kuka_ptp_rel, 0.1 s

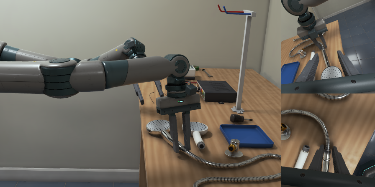R joints 96 30 -92 42 -97 89 95, 824 -431 31, 11 -14 -98, -99 -11 -10, 27. L joints 74 -7 -40 56 -103 69 -54, 759 -254 140, 12 -85 -51, -96 2 -27, 60. Torso joints 559. Camera 495 -1458 529, 18 94 -29, 98 -17 4

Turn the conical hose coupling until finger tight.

R: GRIP(35.7)
